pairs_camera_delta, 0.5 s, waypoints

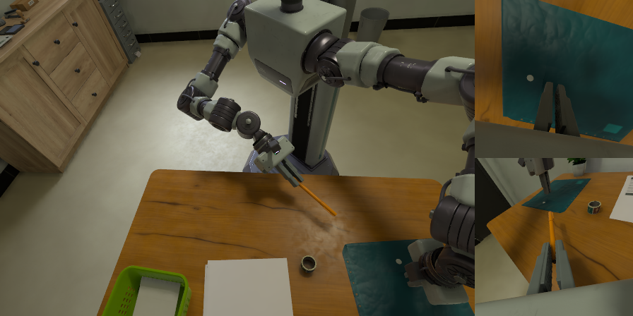R 178 77 713, 65 76 -11, -74 59 -33, 9. L 399 283 586, 13 56 82, 3 83 -56, 7. Camera 1450, -12 -60 -79

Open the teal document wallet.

R: position x=+0 y=+0 z=+0 grip=-8 | L: position x=+0 y=+4 z=+4 rotation rx=-0.1 ry=-0.2 rz=+0.2 grip=+1
